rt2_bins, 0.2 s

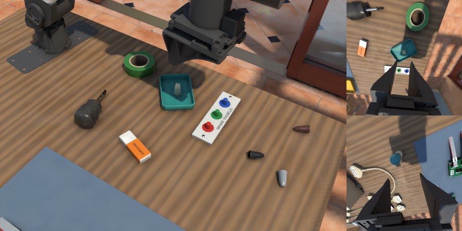R 399 -296 121, -6 -2 -100, 5 100 -2, 75. L 352 362 96, -4 0 -100, -8 100 0, 32. Camera 623 9 448, -40 52 -75, 76 64 3

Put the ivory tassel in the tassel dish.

0 128 128 128 128 128 128 0 128 128 130 128 128 128 146
